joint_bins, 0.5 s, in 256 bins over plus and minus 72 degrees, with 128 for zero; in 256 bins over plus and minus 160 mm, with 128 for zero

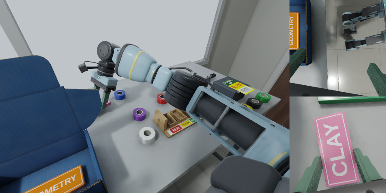R joints 118 18 -64 44 93 -95 -75, 684 -148 849, -8 43 -90, 98 19 0, 55. L joints 125 55 -44 129 134 -101 -20, 311 189 1032, -14 -41 -90, -95 32 0, 110. Torso joints 276. Base. Head -36 36. Camera 224 -51 1192, 65 -48 -59, -59 -81 0

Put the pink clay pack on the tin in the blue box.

123 162 139 171 142 128 141 119 128 128 128 128 128 128 128 255 129 128 128 128 128 128
